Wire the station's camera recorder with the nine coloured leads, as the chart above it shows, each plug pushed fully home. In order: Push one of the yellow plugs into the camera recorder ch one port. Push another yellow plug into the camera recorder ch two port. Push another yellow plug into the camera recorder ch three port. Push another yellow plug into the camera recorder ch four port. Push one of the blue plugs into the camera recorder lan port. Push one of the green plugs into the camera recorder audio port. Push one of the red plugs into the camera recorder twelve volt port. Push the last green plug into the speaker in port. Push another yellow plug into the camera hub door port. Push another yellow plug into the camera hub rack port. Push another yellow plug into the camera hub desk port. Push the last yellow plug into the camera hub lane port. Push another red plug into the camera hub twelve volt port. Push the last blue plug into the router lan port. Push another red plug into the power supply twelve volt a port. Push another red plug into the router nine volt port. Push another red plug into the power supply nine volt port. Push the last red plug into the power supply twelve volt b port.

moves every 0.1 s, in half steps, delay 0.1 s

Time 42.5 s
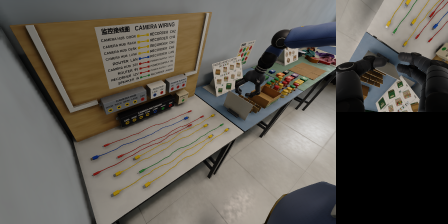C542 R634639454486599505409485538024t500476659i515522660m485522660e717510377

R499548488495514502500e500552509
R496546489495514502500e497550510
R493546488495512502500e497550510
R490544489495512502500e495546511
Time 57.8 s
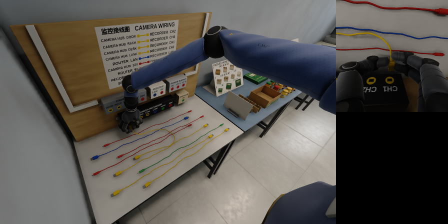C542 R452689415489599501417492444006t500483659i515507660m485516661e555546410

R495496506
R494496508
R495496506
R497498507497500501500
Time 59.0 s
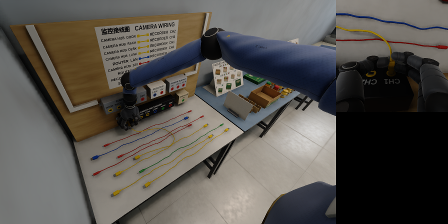C542 R449689421489599500418491444006t500483659i515507660m485516661e552548408

R491496509t500518489i500485491m500485492
R491498509t500520487i500484490m500483491
R492496512t500521487i500483490
R492496512
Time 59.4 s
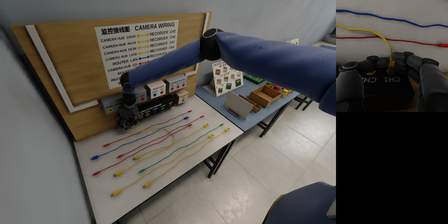C542 R448689422489599500418491443006t500483659i515507660m485515660e551549407

R492496512
R492496512
R491496514502500501500
R490496517
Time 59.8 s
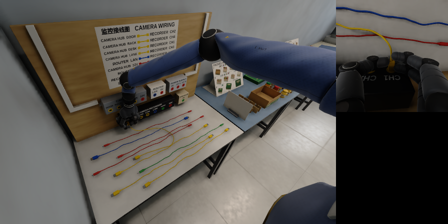C542 R447689423489599499418491443006t500483659i515507660m485515661e550549407

R487498518
R501498498
hold
hold
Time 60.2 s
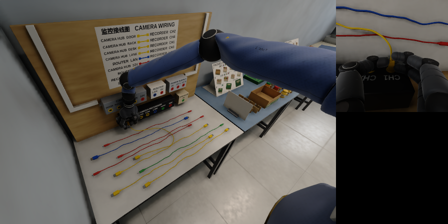C542 R447689423488599501418491444006t500483659i515507660m485515661e550549407

hold
hold
hold
R500496500
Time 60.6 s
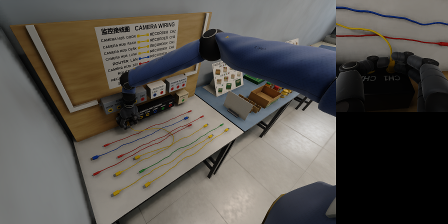C542 R447689423489599500418491443006t500483659i515507661m485515661e551549407

hold
hold
R503496499t500519488i500485491m500485492
Rt500509493i500497495m500494495
Rt500497499i500510499m500504499
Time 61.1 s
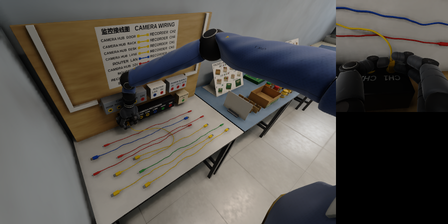C542 R447689423489599500418491443006t500483659i515508661m485515661e551549408

R502496496t500493501i500514500m500507500
R502496496t500492501i500515501m500506500
Rt500494500i500508501m500505500
Rt500498499m500502500
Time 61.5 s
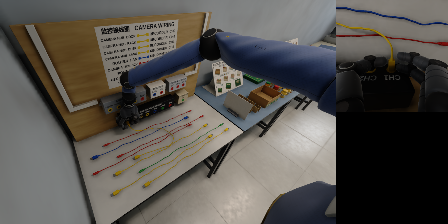C542 R448689423489599500418491443023t500476659i515522660m485522660e551549408

R500494496t500500499
R502480496t500501500m500499500
R509462495
R535450497500506500500
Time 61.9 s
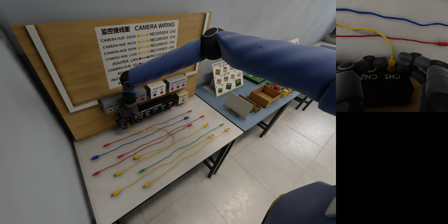C542 R448687423489599500418491443025t500476659i515523660m485523660e552548408

R565450498500516500500
R600464504501528498500e588476538
R621478507502538496500e600486537
R629490508502542496500e606496533
